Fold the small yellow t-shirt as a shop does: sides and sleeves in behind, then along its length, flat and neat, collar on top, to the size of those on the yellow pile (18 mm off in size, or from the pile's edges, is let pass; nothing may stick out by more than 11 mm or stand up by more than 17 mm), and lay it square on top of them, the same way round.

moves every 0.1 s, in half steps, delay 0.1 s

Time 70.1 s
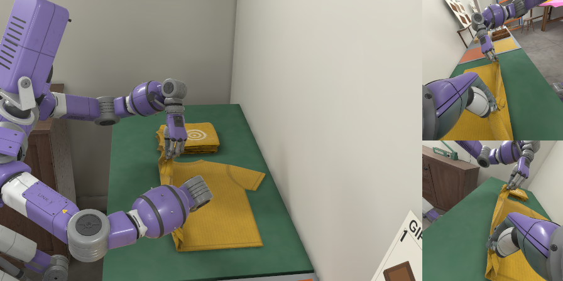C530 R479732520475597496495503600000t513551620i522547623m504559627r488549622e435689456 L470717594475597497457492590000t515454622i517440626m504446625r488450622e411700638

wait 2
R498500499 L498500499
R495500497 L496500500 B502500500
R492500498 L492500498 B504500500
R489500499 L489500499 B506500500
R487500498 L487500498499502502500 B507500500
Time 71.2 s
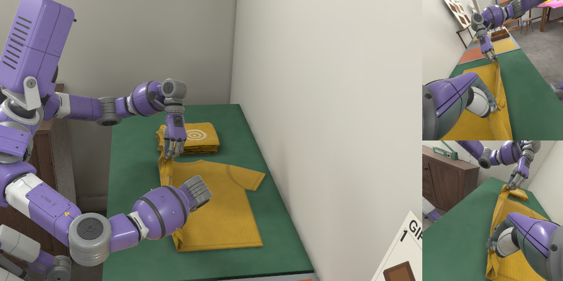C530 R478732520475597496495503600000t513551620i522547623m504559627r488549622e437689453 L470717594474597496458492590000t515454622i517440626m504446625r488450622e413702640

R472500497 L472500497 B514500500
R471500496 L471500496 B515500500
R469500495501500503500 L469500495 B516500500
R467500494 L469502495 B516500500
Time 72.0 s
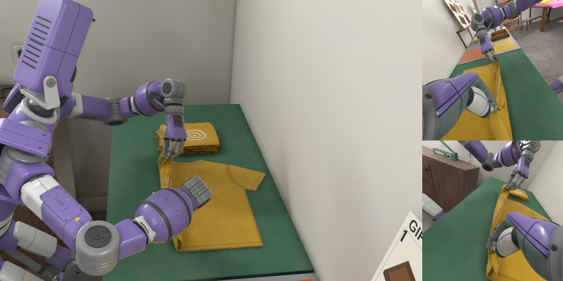C530 R478732520475597496495503600000t513551619i522547623m504559627r488549622e443689446 L469717594475597496458492590000t515454622i517440626m504446625r488450622e417705647

R467500494 L467500494 B517500500
R467500494 L467500494 B517500500
R466500496 L466498496 B517500500
R469500495 L469500495 B516500499
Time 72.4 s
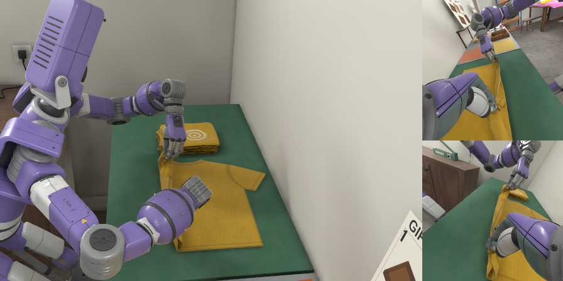C530 R478732520475597496495503600000t513551619i522547623m504559627r488549622e446689443 L469717594475597497458492590000t515453622i517440626m504446625r488450622e420706651

R471500496 L471500496 B515500499
R473500495 L472500497 B513500500
R473500495 L474500498 B512500501
R475500496 L475500496 B512500500
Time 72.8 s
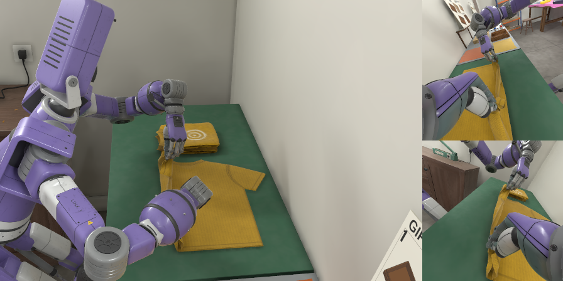C530 R478732520474597496496503600000t513551619i522547623m504559627r488549622e448688441 L470717594474597497458492590000t515453622i517440626m504446625r488450622e422707654

R480500499 L479500496 B511500500
R483500498 L483500498 B509500500
R486500497 L485500499 B507500500
R487500498 L487500498 B506500500
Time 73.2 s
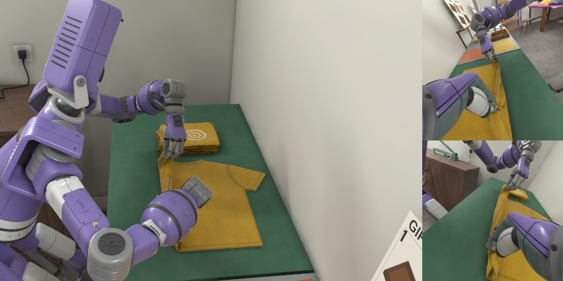C530 R478732520474597496495503600000t513551619i522547623m504559627r488549622e450688439 L469717594474597496458492590000t515453622i517440626m504446625r488450622e423707656

R489500499 L490500497 B505500500
L496500500
hold
R498498499
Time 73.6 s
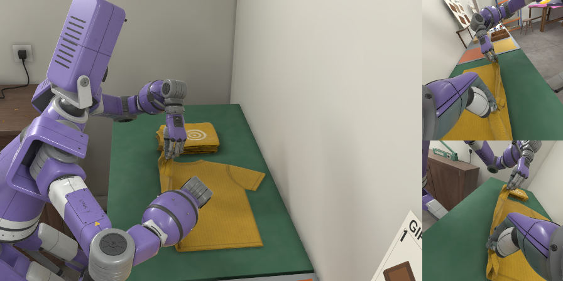C530 R478732520474597496495503600000t513551619i522547623m504559627r488549622e451687438 L470717594474597496458492590000t515453622i517440626m504446625r488450622e424707657

hold
hold
hold
hold
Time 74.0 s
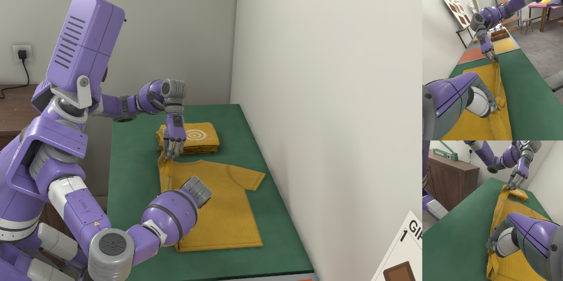C530 R478732520474597496495503600000t513551619i522547623m504559627r488549622e451687438 L469717594474597496458492590000t515453622i517440626m504446625r488450622e424707657

hold
hold
R504500500499500502500 L508502502499502502500
R506500501499500506500 L515504501497504505500
R508502502500500509500 L521506502498504508500
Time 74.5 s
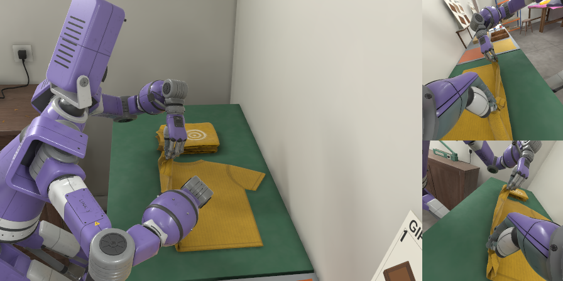C530 R478732520473596496495503600000t513551619i522547623m504559627r488549622e451687438 L470717594473596496459492591000t515453622i517440626m504446625r488450622e424707656

R511504501500500509500 L523506503497506510500
R511504501498500508500 L527508505497506510500
R513502502497500510500 L529510504495506509500
R514502503499500511500 L529512504495508511500e526492489
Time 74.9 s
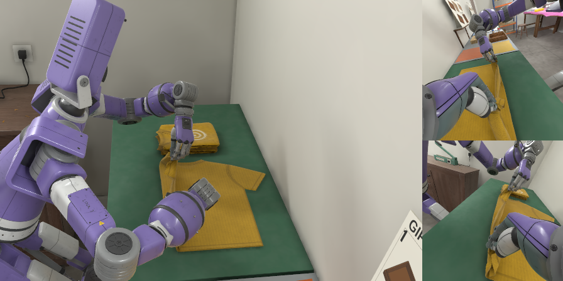C530 R480733520467594495495503600000t513551619i522547623m504559627r488549622e454689441 L475719595466594495463491592000t515453622i517440626m504446625r488450622e429708653

R515504501498498513500 L531514505496508512500e526484493
R515506501498498513500 L531516505496508512500e528486489
R515506501498500513500 L532516503495508513500e530488486
R515506501498500513500 L531518505494508512500e530486486
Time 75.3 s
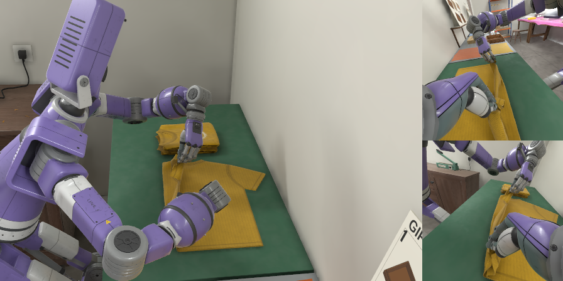C530 R483733520460591494494504600000t513552619i522547623m504559627r488549622e458690445 L480721596459591494469492595000t515453622i517440626m504446625r488450622e435706651

R514508503498500513500 L531520505495506511500e529490483
R514508503498500513500 L531524505495506511500e529496479
R513510500498500513500 L529524504495508511500e530492477
R513510500498500513500 L528526503495508511500m501509495e529486479
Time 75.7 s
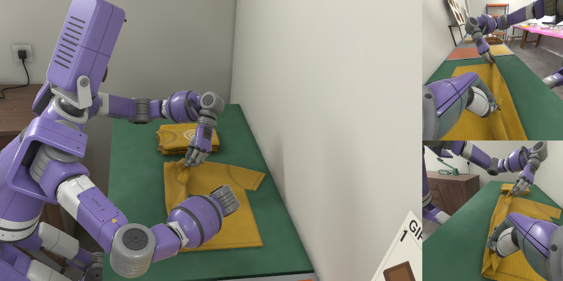C530 R486735521450586493494504600000t513552619i522547623m504559627r488549622e461692449 L488726597449586492475494597000t515453622i516440626m504446625r488450622e441704647

R513510502498500513500 L528526503495506509500e530488477
R511510501498500513500 L525528504495506511500e529494474
R511510501499500511500 L521526502495506511500e530492473
R509510500497500510500 L519524503495506509500e527490473
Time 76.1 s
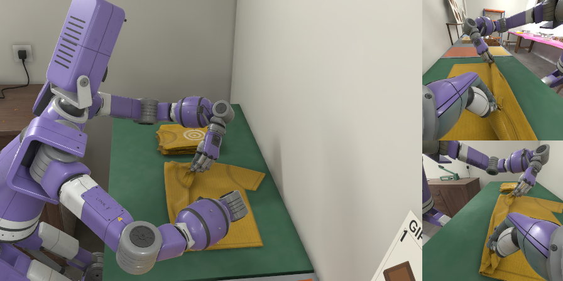C530 R488737521443582492493505600000t513552619i522547623m504559627r488549622e464694453 L492731597443582492480496598000t515453622i516440626m504446625r488450622e447702642

R508510502497500510500 L519524503495506509500e526490471
R506510501497500510500 L517524502496504507500e526492471
R506510501500500509500 L514522503496504507500
R506508501499500506500 L510520503496504507500
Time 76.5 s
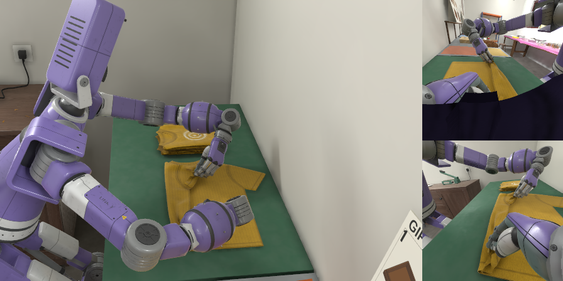C530 R489739521437577491493506600000t513552619i522547623m504559627r488549622e466695457 L496736598437577491484498599000t516453622i516440626m504447625r488450622e453700636

R504508502499500506500 L508518502497504505500
hold
R500502500 L503502499
L500500500500500500500
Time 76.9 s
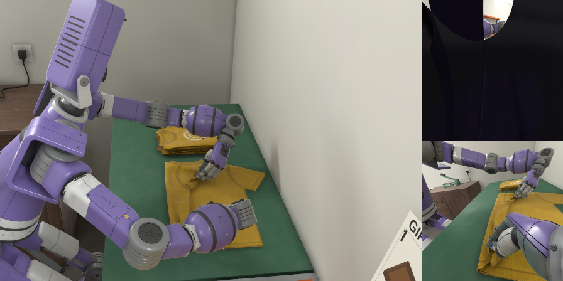C530 R490740521434574491493506600000t513552619i522547623m504559627r488549622e467696459 L498739598434575491486500599000t516453622i516440626m504447625r488450622e457699631

hold
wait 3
R497502496 L497504501
R493504492 L497506501
R491504491 L497506501
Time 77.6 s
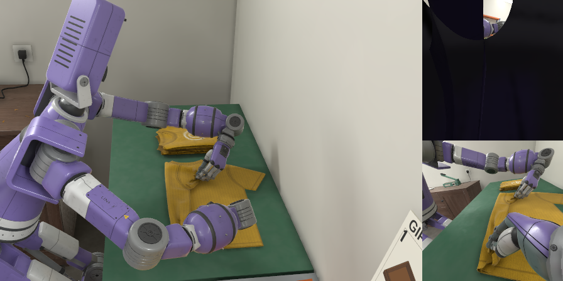C530 R490740521434575491493506600000t513552619i522547623m504559627r488549622e467696459 L497740598434574491486500599000t516453622i516440626m504447625r488450622e457699631

R493504492 L499506502i503524490
R496504494t505512494i498493496m500488494r500502500 L498504504t502482491i503521492m500506497r500499500
R498502495t503497501i499502500m500494496r500505500 L500502504t499498499i502510497m500500499r500495500
R500500496t502484505i501511503m500500498r500511500 L500500504t497512503i499501499m500494501r500492500
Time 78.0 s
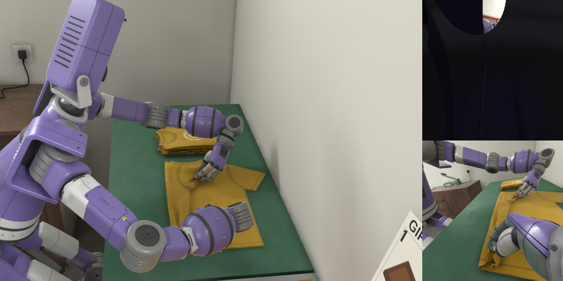C530 R488741519434575491493506600000t512551619i521548623m503559627r488551622e466696457 L497741599434575491486500599000t517453622i521440627m504447624r488449622e456700631

R500498496t503484505i500509503m501498498r500506500 L500500504i501503499m500495501
R501500494t504477505i500515502m501502498r500508500 L500500504t498516502i500497499m500491501r500492500
Rt503489502i499506500m500501499r500502500 L500500504t499506501i500498500m500497501r500497500
R502500496t500493500i500507500m500506500r500506500 L500500504t500506500i500494500m500494500r500494500
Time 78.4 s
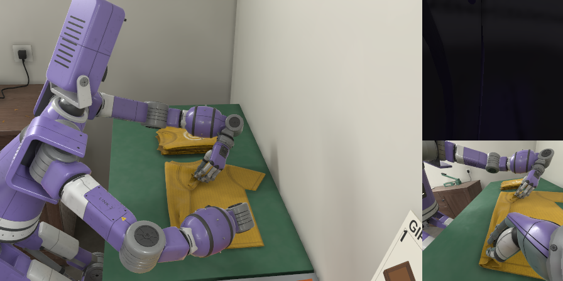C530 R488741518434575491493506600008t515535624i521558625m504559625r488559622e466696457 L497741599434575491486500599009t515465624i521442625m504441625r488441622e456699631

R500500496t499499500i500502500m500503500r500503500 L500500504t500501500i500498500m500499500r500498500
R500500496t499496500i500505500m500506500r500506500 L500500504t500505500i500494500m500495500r500494500
R500500496t500498500i500502500m500503500r500503500 L500500504t500501500i500498500m500499500r500498500
R502500496t500495500i500505500m500505500r500506500 L502500505t500506500i500494500m500494500r500494500
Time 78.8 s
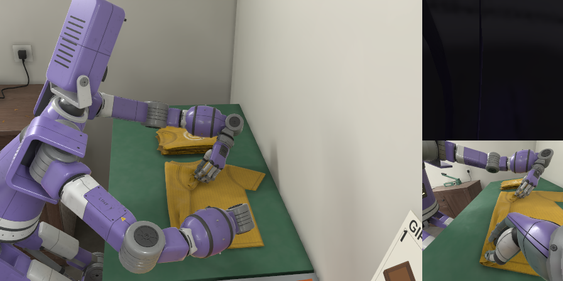C530 R488741517434575491493506600022t515528625i521565625m504565625r488565622e465696456 L497741600434575491486500599021t515471625i521435625m504435626r488435622e456699631

R502500496t500498500i500502500m500502500r500503500 L500500504t500501500i500499500m500499500r500499500
R500500496t500495500i500506500m500505500r500506500 L500500504t500506500i500494500m500494500r500494500
R500500496t500496500i500504500 L500500504i500495500m500495500r500495500
hold
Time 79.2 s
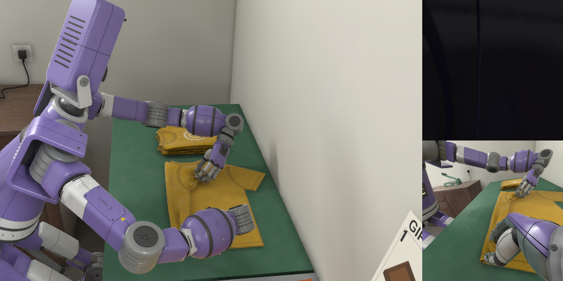C530 R489741516434574491493506600031t515524624i521570625m504570625r488571622e465696456 L497741602434574491486500599030t515476625i521431625m504431626r488430622e456699631

R503500499t500498500i500501500m500502500 Lt500501500i500499500m500499500r500499500
R507496499 L506496501501500498500t501501500i500499500m500499500r500499500
R513492502500500496500i500501500r500501500 L512492504502498496500t501502500
R517488502501500494500 L516488504503498495500
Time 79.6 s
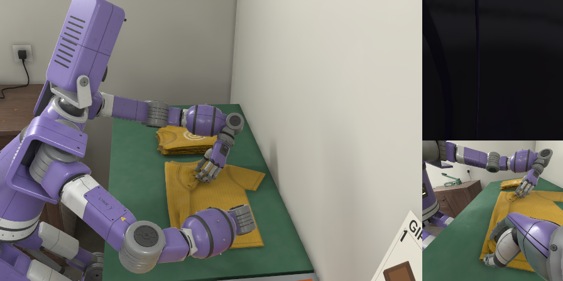C530 R489740516434575491493506600036t515521624i521572625m504573625r488573622e465696456 L498740602435575491486500599035t515478625i521428625m504428626r488427622e457698631

R521486504501500494500t500499500 L519488503503498495500
R521484504501500494500 L519484503504498493500
R521482504500500491500 L519482503505496491500
R521480504501500485500 L518478505506492488500
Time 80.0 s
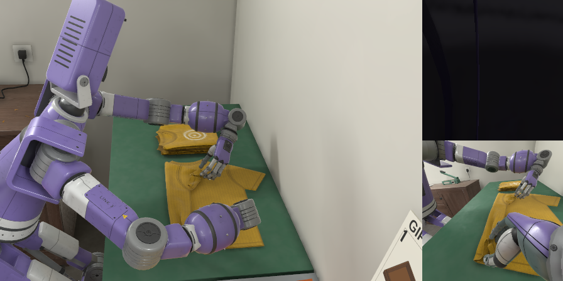C530 R494737517438578491493505600037t515521624i521573625m504573625r488574622e467695457 L502737603438578492484498599037t515479625i521427625m504427626r488427622e458696630

R519476503503500481500 L518474505509488482500
R519472503504500479500 L516474504510486480500
R517472502503500481500 L514474503509488482500
R515472501503500481500 L514474503509488482500
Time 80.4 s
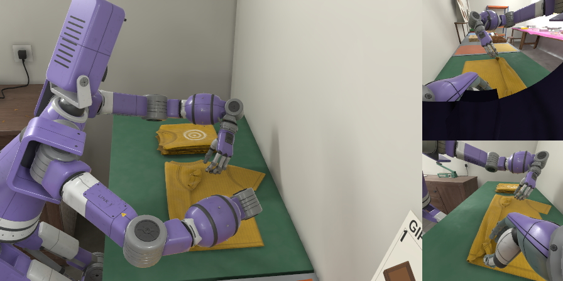C530 R498732517449586493494505600037t515521624i521573625m504573625r488574622e467692456 L506732603449586492476494597037t515480625i521427625m504427626r488427622e456694636

R515472501503500481500 L513472502509488482500
R511474501502500483500e497480487 L510474503506490483500
R508476502503500486500 L508476502505490485500
R506478501502500487500 L506478501505492489500
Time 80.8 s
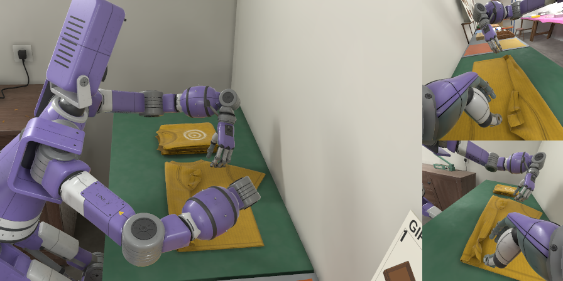C530 R502727518460592494494504600037t515521624i521573625m504573625r488574622e467688454 L509727604461592494467492594037t515480625i521427625m504427626r488427622e452693641

R506480501503500490500 L504482500505494491500e492490516
R504490500501500494500 L503490499503496495500
L500496500
R500500500
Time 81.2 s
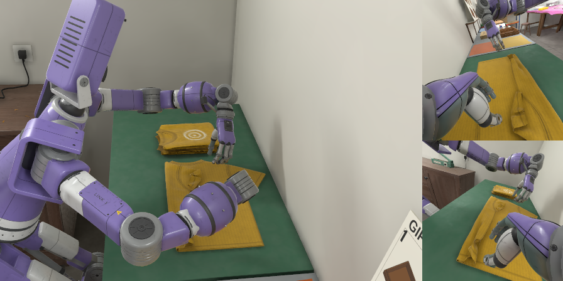C530 R503724518466594495494503600037t515521624i521573625m504573625r488574622e466687452 L510724604466594495463491592037t515480625i521427625m504427626r488427622e450692644

hold
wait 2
R490502502501500494500 L490502497501502494500
R480504503503500486500 L479504494501504485500
R472504506503500481500 L470504493503506481500
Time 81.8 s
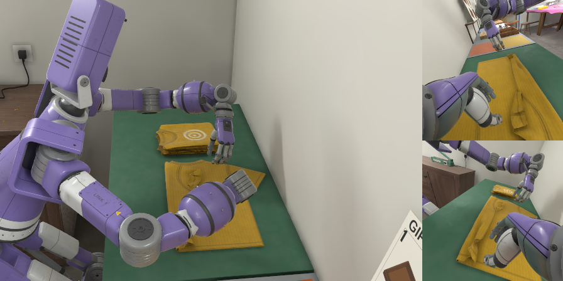C530 R502724518468594495494503600037t515521624i521573625m504573625r488574622e465687451 L509724604467594496463491593037t515480625i521427625m504427626r488427622e449692645

R470504510504500479500 L465506493502508479500
R469508509504500475500 L464510491503508477500
R465512507503500472500 L460512491502510474500
R462514508504500471500 L456512489503510472500
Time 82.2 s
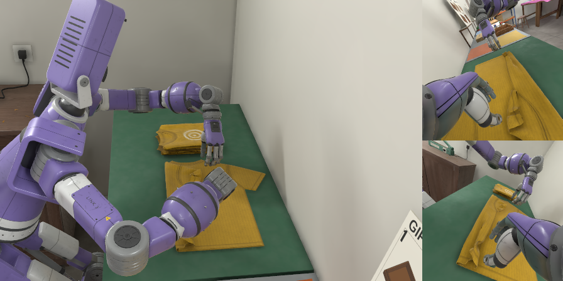C530 R496726520486599498495502600037t515520624i521573625m504573625r488574622e459687445 L502726602485599500467495594037t515480625i521427625m504427626r488427622e440695652

R462516508505500469500 L455514491501510471500
R462520508506500467500 L457520492502512470500
R462522508506500467500 L457522492503512468500
R464522509507498470500 L455522491503512468500
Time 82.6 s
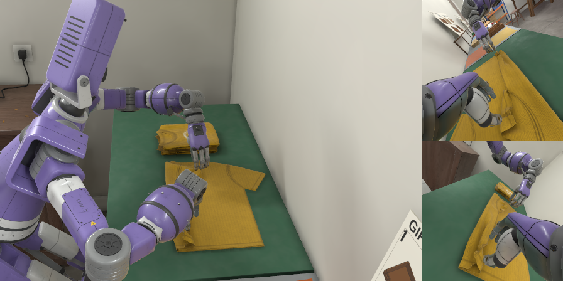C530 R489730522509600501495500600037t515520624i521573625m504573625r488574622e450686437 L494729600507600502475500597037t515480625i521427625m504427626r488427622e428698659

R464524509507498470500 L455524491502512470500e433490531
R464528509507500472500 L457526492500510473500
R465530507507500477500 L459528493499510475500
R472532506506498479500 L462530494498510477500
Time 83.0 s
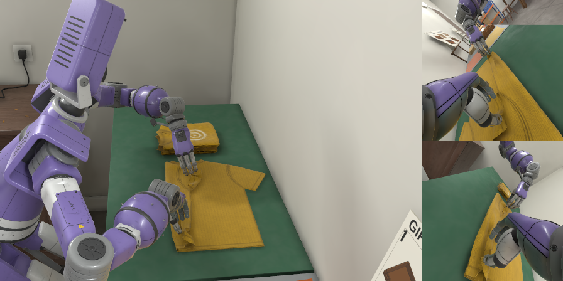C530 R482735524530595505495496600037t515520624i521573625m504573625r488574622e441685431 L485734598529596502483503598037t515480625i521427625m504427626r488427622e414696666

R480530503506498480500 L471530496497508479500
R492528503505498487500 L483530498497506483500
R501524503502500492500 L496528500498504490500
R510522503 L506526501
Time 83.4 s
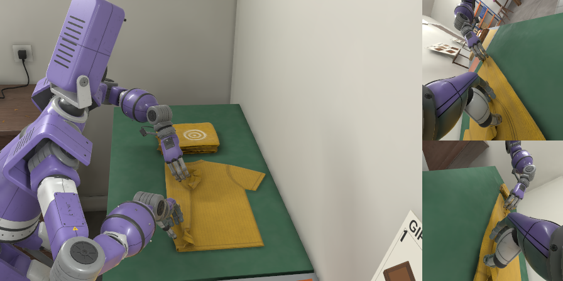C530 R479740524540591509493494600037t515520624i521573625m504573625r488574622e436686429 L481739597541591499488506599037t515480625i521427625m504427626r488427622e404694669

R513518500500500500500 L513522502
R519510498 L519514503
R520504497 L525506504
R521500497 L527500505
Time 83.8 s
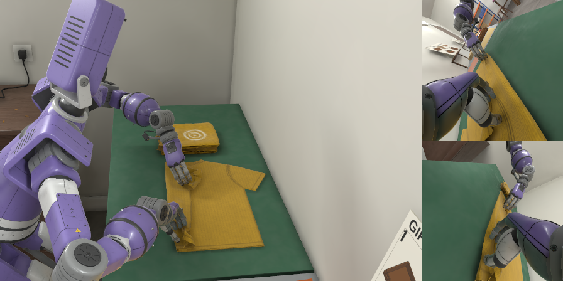C530 R483744525541591509493494600037t515520624i521573625m504573625r488574622e437688430 L484744598543590498489507599037t515480625i521427625m504427626r488427622e405697668

R520500497 L527500505
R521500495e508494502 L527500505
R521500495 L528498503
R522500496 L528500503
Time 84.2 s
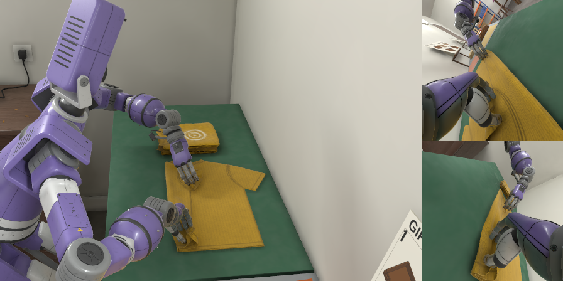C530 R487744524541591509493493600037t515520624i521573625m504573625r488574622e438688431 L490744599543590498489507599037t515480625i521427625m504427626r488427622e408699666

R520500497 L527500505
R520500497 L527500505
R520500497 L527500505
R521500495 L527500505
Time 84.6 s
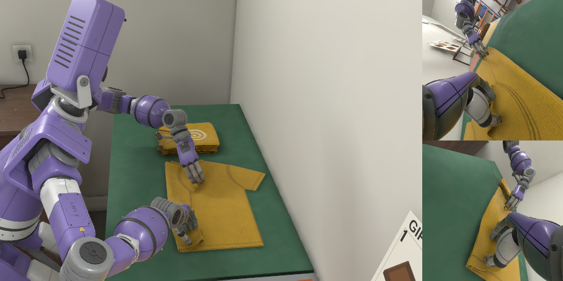C530 R491744523541591509493494600037t515520624i521573625m504573625r488574622e440688431 L495744599542591498489507599037t515480625i521427625m504427626r488427622e412702664

R521500495 L527500505
R520500497 L528500503
R520500497 L528500503
R521502495 L527500505
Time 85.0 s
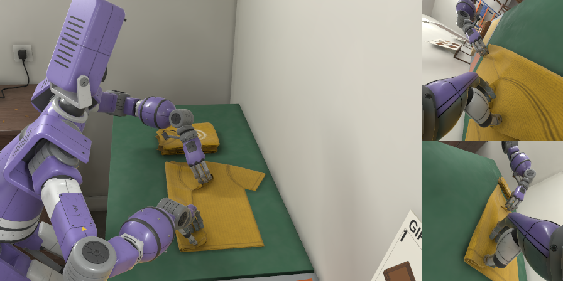C530 R495744522541591509493493600037t515520624i521573625m504573625r488574622e441688432 L501744600542591498489507599037t515480625i521427625m504427626r488427622e417703662

R521500495 L527500505
R522500496 L527500505
R520500497 L527500505
R520502497 L528500503
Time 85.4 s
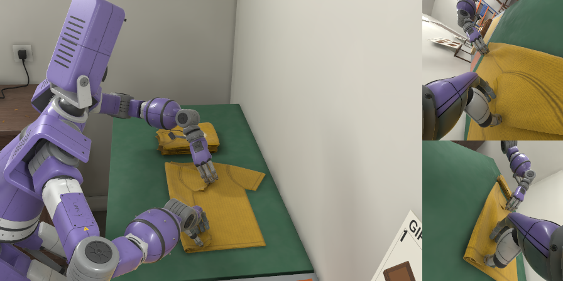C530 R500744521541591509493493600037t515520624i521573625m504573625r488574622e442689433 L507744601542591498489507599037t515480625i521427625m504427626r488427622e421705659

R520500497 L527500505
R521500495 L527500505
R520498497 L527496505
R525486499 L528486503
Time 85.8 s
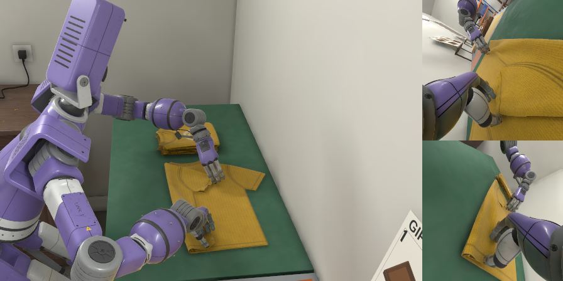C530 R504744520541591509493494600037t515521624i521573625m504573625r488574622e444689434 L513744602543590498489507599037t515480625i521427625m504427626r488427622e425706657

R528472503 L529472506
R529464504 L529464506
R529466504 L528464503
R531464505 L528464503
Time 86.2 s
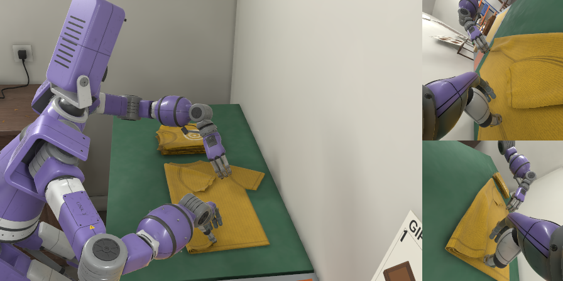C530 R510738521541591509493494600037t515520624i521573625m504573625r488574622e447689436 L518738603543590498489507599037t515480625i521427625m504427626r488427622e430705655

R529466504 L525468504
R519478503e514492507 L514480503
Re504492500 L504492500e505490503
hold
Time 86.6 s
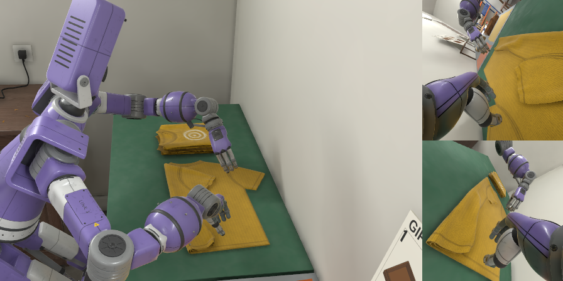C530 R515733521541591509493494600037t515520624i521573625m504573625r488574622e451688438 L523733604543590498489507599037t515480625i521427625m504427626r488427622e435702653

L500500500
R502500501 L504502502
R514500503501498503500 L513500505
R531500505499496506500t500501500r500499500 L528500507
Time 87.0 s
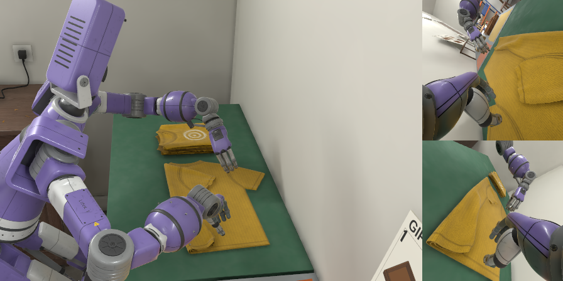C530 R515733521541591509493494600037t515520624i521573625m504573625r488574622e451688438 L523733604543590498489507599037t515480625i521427625m504427626r488427622e435701653

R546500506497496510500i500499500m500499500 L537500510
R550500508497496510500 L541502512t500499500
R555500508496496512500t501505499i500498500r500499500 L546500512
R555502508495494513500t500502500m500499500r500498500 L547502513i500501500m500501500r500501500
